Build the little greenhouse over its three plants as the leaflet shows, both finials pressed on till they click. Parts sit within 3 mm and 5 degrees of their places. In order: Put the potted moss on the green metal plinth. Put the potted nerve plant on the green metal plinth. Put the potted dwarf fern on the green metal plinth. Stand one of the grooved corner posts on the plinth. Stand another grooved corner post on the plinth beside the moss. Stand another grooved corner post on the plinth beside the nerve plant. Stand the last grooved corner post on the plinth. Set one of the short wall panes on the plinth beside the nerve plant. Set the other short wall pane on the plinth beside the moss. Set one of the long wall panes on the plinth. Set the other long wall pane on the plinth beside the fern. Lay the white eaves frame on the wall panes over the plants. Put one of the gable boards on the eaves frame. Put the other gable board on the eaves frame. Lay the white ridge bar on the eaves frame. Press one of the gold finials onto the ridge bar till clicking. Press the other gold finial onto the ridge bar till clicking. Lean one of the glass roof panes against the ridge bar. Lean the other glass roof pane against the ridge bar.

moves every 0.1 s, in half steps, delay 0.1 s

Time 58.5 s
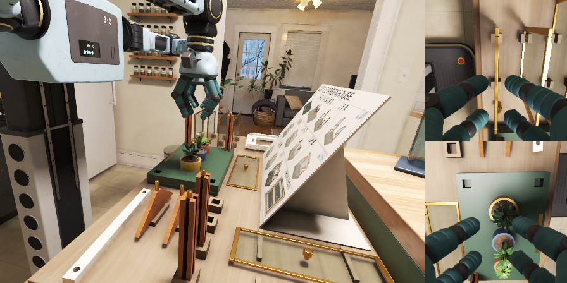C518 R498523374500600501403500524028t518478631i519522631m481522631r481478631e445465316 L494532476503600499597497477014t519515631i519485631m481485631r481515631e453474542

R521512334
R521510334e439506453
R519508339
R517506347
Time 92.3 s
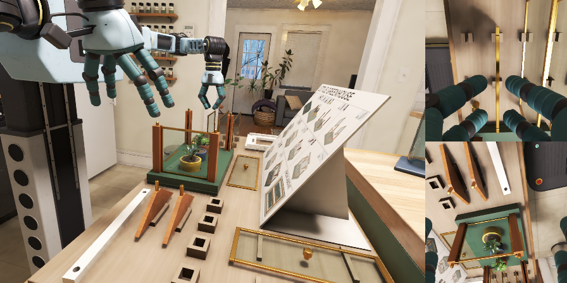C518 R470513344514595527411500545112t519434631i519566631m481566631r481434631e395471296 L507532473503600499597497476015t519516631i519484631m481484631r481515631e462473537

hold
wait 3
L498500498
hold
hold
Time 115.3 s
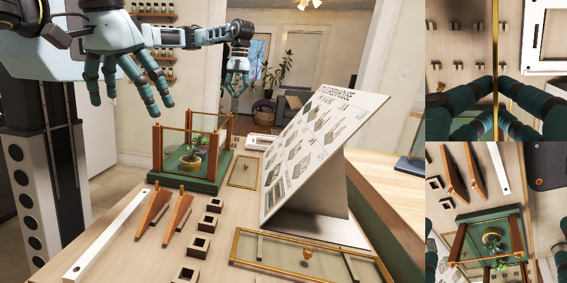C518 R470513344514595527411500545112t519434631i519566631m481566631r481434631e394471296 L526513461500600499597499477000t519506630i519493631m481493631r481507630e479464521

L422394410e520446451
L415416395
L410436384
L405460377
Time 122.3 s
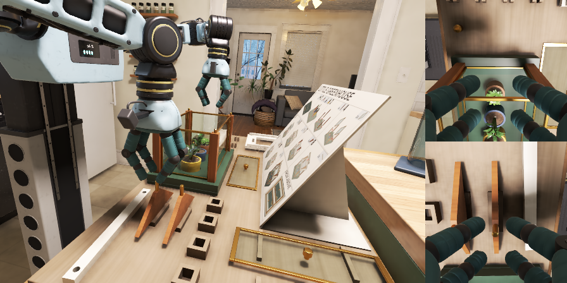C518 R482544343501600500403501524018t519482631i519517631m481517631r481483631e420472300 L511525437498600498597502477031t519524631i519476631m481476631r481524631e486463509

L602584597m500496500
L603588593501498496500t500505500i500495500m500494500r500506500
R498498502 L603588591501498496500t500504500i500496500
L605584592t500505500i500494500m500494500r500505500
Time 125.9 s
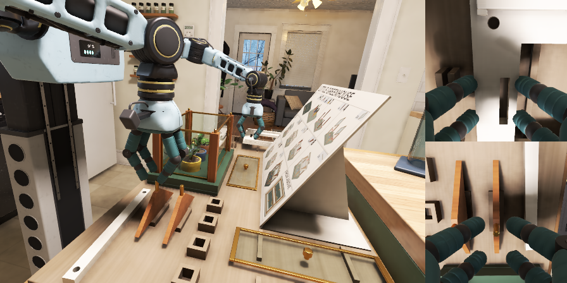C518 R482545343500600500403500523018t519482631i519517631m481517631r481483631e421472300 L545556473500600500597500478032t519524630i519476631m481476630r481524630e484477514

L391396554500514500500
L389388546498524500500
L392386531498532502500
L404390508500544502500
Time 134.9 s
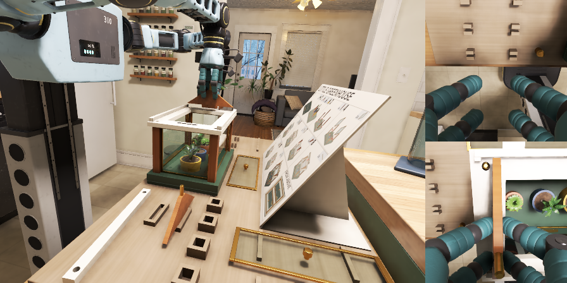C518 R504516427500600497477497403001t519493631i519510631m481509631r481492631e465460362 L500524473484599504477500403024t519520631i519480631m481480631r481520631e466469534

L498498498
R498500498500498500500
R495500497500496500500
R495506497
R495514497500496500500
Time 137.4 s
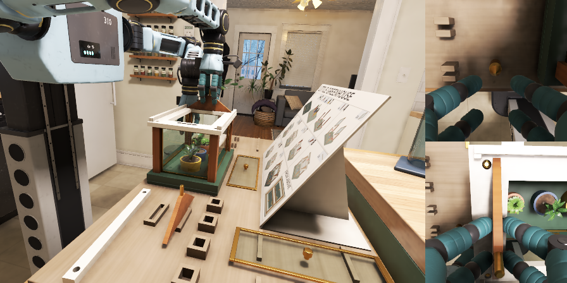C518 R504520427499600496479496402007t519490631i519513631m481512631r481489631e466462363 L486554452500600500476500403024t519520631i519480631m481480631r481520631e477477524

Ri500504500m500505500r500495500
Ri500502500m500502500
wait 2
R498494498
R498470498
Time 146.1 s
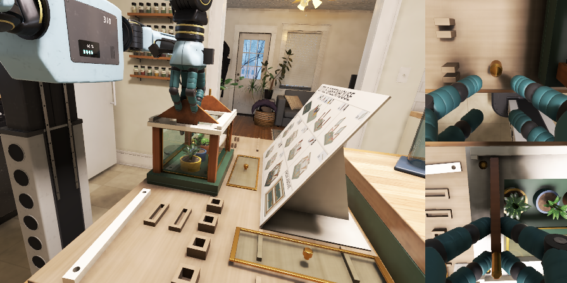C518 R492518376501600503523497597001t519491630i519508631m481509630r481491630e443457315 L487554452500600500476500403024t519520631i519480631m481480631r481520631e477477525

R496488501
R496494501
hold
hold
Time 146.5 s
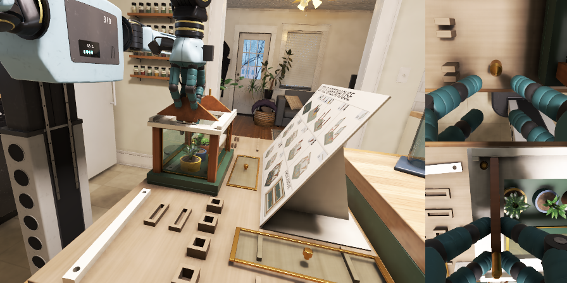C518 R492517376501600503523497597001t519491630i519508631m481509630r481491630e443457315 L487554452500600500476500403024t519520631i519480631m481480631r481520631e477476525

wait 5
R498500498
R498502498
R498508498
R498516498
R498520498
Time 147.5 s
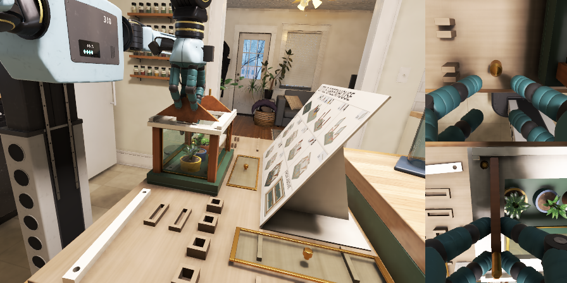C518 R492517375501600503523497597001t519491630i519508631m481509630r481491630e442457315 L487554452500600500476500403024t519520631i519480631m481480631r481520631e477476525

R498520498
hold
hold
hold
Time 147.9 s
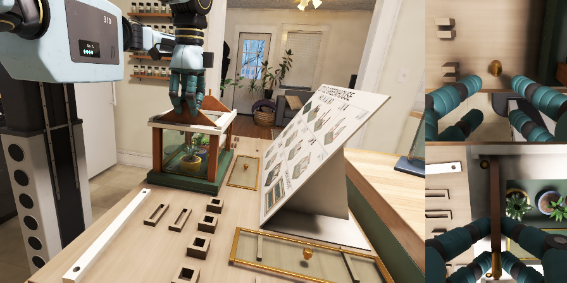C518 R492520375501600503523497597001t519491630i519508631m481509630r481491630e443458315 L487554452500600500476500403024t519520631i519480631m481480631r481520631e477476525

hold
Rt500512494i500480489m500481490r500519490
Rt500501500i500501500m500499500r500501500
Rt500498500i500502500m500502500r500498500
Rt500496500i500504500m500504500r500496500
Rt500496499m500503499r500496499
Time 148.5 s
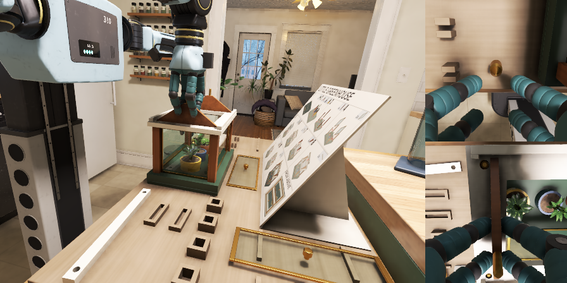C518 R492520375501600503523497597006t519489630i519511631m481511631r481489631e443458315 L487554452500600500476500403024t519520631i519480631m481480631r481520631e477476525

Rt500497500r500497500
Ri500504500m500503500r500497500
Rt500498501
R498484500r500498501
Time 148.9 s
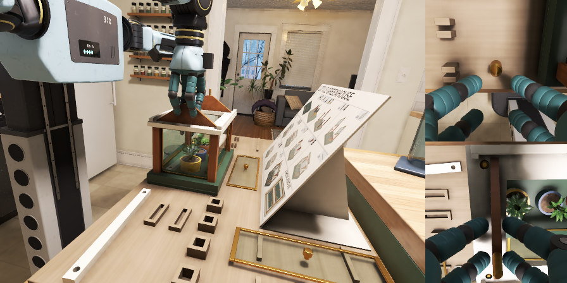C518 R492521375501600503523497597013t519486630i519515631m481514630r481486630e443458315 L487554452500600500476500403024t519520631i519480631m481480631r481520631e477476525

R498458498t500498501
R496432493500494500500
R494420483500484500500m500501500r500499500
R487430460500468500500
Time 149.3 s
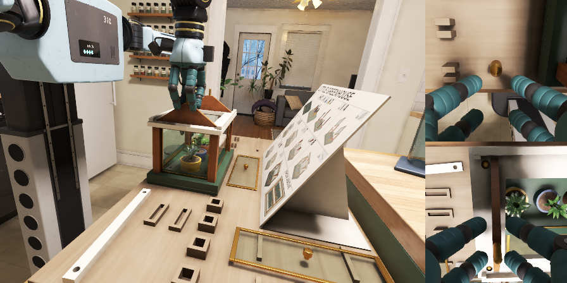C518 R492514375501600503522497597016t519484631i519516631m481515631r481484631e441455315 L487554452500600500476500403024t519520631i519480631m481480631r481520631e477476525

R479456427498446500500
R469500400498426500500t500498500i500502500m500502500r500498500
R456550387498410500500
R448592388498400500500e416554440
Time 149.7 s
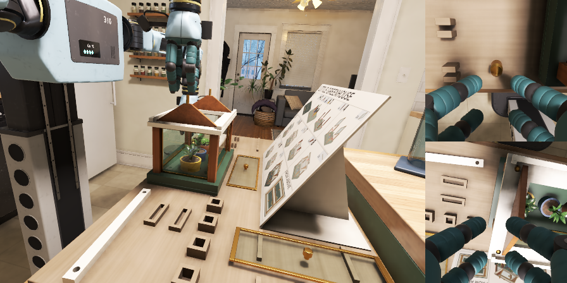C518 R489508363500600503492497600018t519483631i519517631m481517631r481483631e432458307 L487554452500600500476500403024t519520631i519480631m481480631r481520631e477477525

R440618398498396500500e413558447
R436632409496394501500t500497500i500503500m500504500r500497500e415556456
R434640420496394499500
R433642426498394498500t500496500i500504500m500505500r500495500
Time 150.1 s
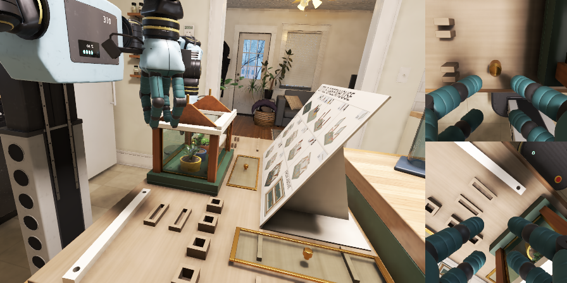C518 R481524349499600502445498584021t519481631i519519631m481518631r481481631e421465301 L487554452500600500476500403024t519520631i519480631m481480631r481520631e477477525

R433638432498394498500i500503500r500497500
R437624442498404498500
R448602456498420498500
R464570473498444498500
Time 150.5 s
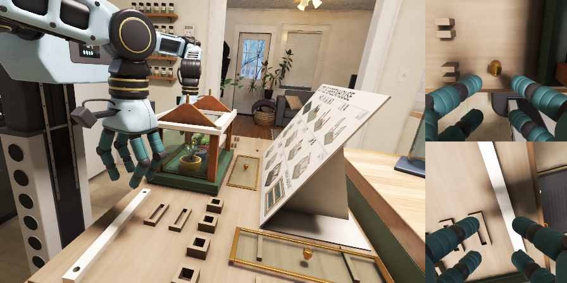C518 R471546337499600501408499540029t519477631i519522631m481523631r481477631e408474297 L487554452500600500476500403024t519520631i519480631m481480631r481520631e477477525

R481538486500468498500
hold
R496504499
hold
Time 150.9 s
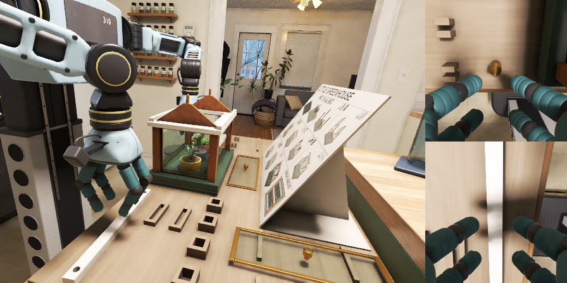C518 R466555333500600501401500516029t519477631i519523631m481523631r481477631e404476296 L487554452500600500476500403024t519520631i519480631m481480631r481520631e477477525

hold
R500522500
R502542500498502500500
R500556500
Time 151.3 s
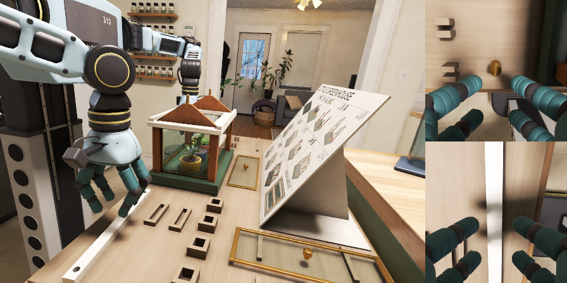C518 R466556333500600501401500515029t519477631i519523631m481523631r481477631e404476296 L487554452500600500476500403024t519520631i519480631m481480631r481520631e477477525

R500552502t500506500i500493500m500495500r500506500
R498536500t500504499i500496499m500497499r500504499e517504503
R498518500500500498500t500511496i500483494m500484495r500517494e511498502
Rt500505500i500495500m500496500r500505500
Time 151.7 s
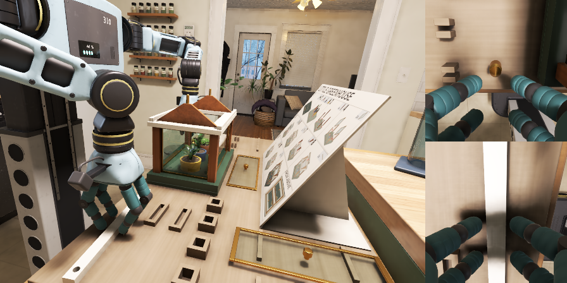C518 R467565333499600500401499516021t519482631i519519631m481520630r481481631e408478297 L487554452500600500476500403024t519520631i519480631m481480631r481520631e477477525

Rt500502501r500499501
Rt500504499i500492498m500493498r500508498
Rt500514493i500476488m500477489r500523488
Rt500522487i500465477m500466479r500534478
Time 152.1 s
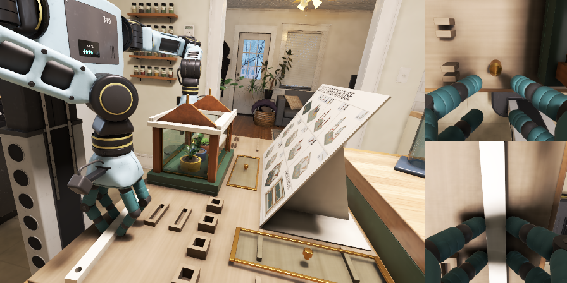C518 R467565333500600500401500516015t519484631i519515631m481517630r481485631e408477297 L487554452500600500476500403024t519520631i519480631m481480631r481520631e477477525

R498496502m500467480r500532479
R502476502t500520489r500531480
R509452502500502500500t500520490r500531481
R526418499500504500500
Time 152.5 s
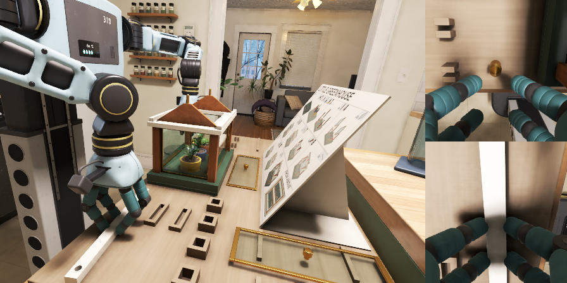C518 R467564333500600500401500516011t519486629i519513630m481515629r481487629e407477297 L487554452500600500476500403024t519520631i519480631m481480631r481520631e477477525

R545392499500506502500
R561370499
R568358502500506502500
R571350508e552454514
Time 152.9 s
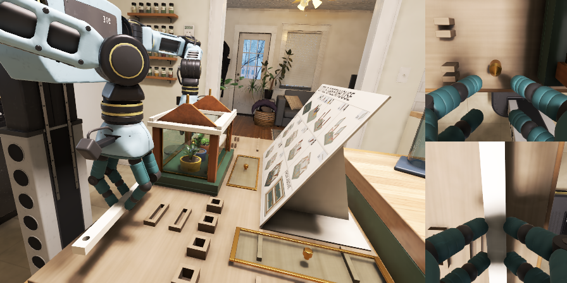C518 R474547333500600500402500519011t519486629i519513630m481515629r481487629e410473297 L487554452500600500476500403024t519520631i519480631m481480631r481520631e477477525

R571348516500504502500
R569352528498504502500
R564360544
R558378561
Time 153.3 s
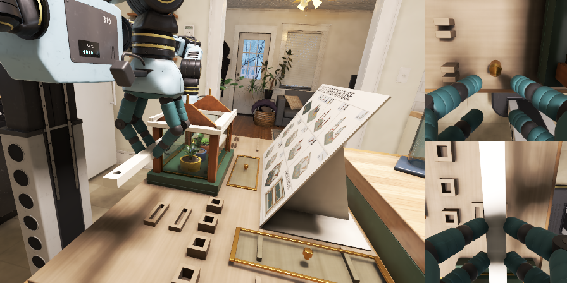C518 R486523335499600500402499521011t519486629i519513630m481515629r481487629e420465300 L487554452500600500476500403024t519520631i519480631m481480631r481520631e477477525

R549396578500502500500
R539416598500502500500
R531434618e577454557
R525454638500502500500
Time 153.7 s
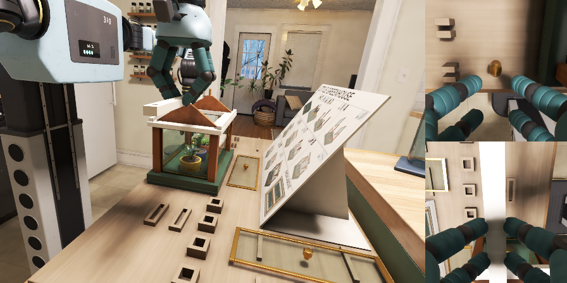C518 R494507348498600499403498522011t519486629i519513630m481515629r481487629e432458308 L487554452500600500476500403024t519520631i519480631m481480631r481520631e477477525

R520470653r500530482
R514488663
R508502666
R501514663
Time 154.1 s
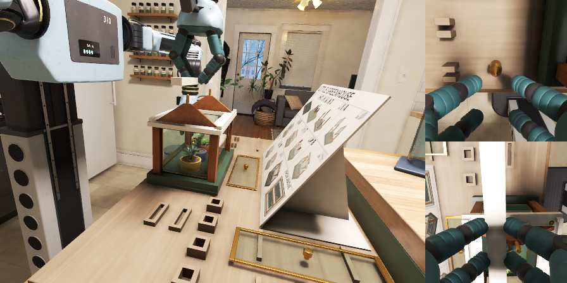C518 R498502368498600499403498523011t519486629i519513630m481515629r481487629e443453317 L487554452500600500476500403024t519520631i519480631m481480631r481520631e477476525

R500520655e565492597
R496524629
R496524599
R496518558
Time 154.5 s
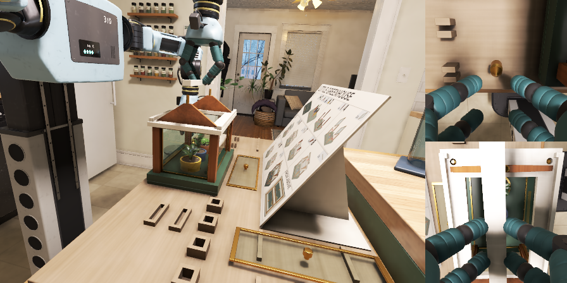C518 R498505394498600499403498523011t519486629i519513630m481515629r481487629e454451332 L487554452500600500476500403024t519520631i519480631m481480631r481520631e477476525

R497510527504500499500
hold
hold
hold
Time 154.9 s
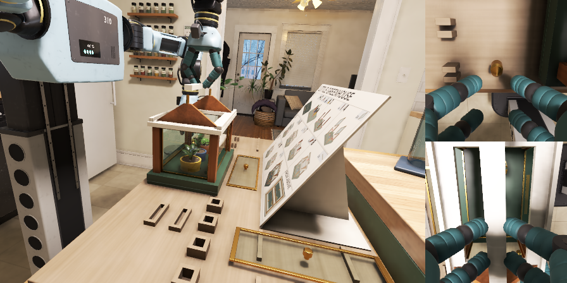C518 R498507401498600500403498523011t519486629i519513630m481515629r481487629e457452337 L487554452500600500476500403024t519520631i519480631m481480631r481520631e477476525

hold
R498502498502504502500
R497504496502506502500
R497504496502506502500
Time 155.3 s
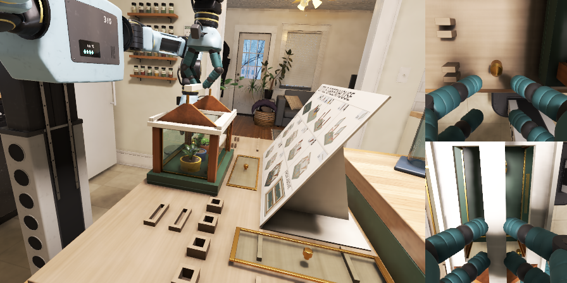C518 R498507401497600500403497524011t519486629i519513630m481515629r481487629e457452337 L487554452500600500476500403024t519520631i519480631m481480631r481520631e477476525

R497506496i500466477m500467479r500529483
R495508497
R496512499
R498514498
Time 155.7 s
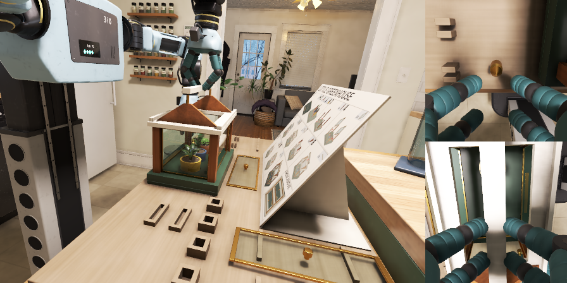C518 R498508401497600501403497526011t519486629i519513630m481515629r481487629e457453337 L487554452500600500476500403024t519520631i519480631m481480631r481520631e477476525

R498514498
R498510498
hold
hold
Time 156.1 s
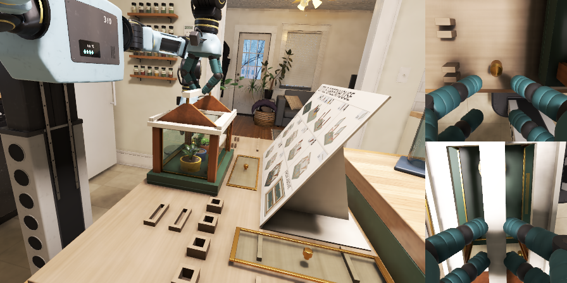C518 R498511401497600501403497526011t519486629i519513630m481515629r481487629e457454336 L487554452500600500476500403024t519520631i519480631m481480631r481520631e477476525

hold
R498512498 L498520498
R498524498t500515494i500473484m500474486r500523489 L496538499500498500500
R498524498t500505498i500490496m500491496r500508497 L496550499
Rt500499500i500501500m500501500r500499500 L496548499t500495500i500505500m500505500r500495500
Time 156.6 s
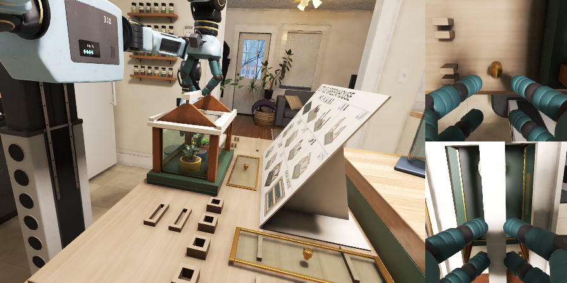C518 R498512401497600501403497526011t519486629i519513630m481515629r481487630e457454336 L487556452500600500476500403024t519520631i519480631m481480631r481520631e477477524

Rt500497500i500503500m500503500r500497500 L498532500500500500500
Lt500495500i500505500m500505500r500495500
Lt500495500i500505500m500505500r500495500
L498500498t500495500i500505500m500505500r500495500
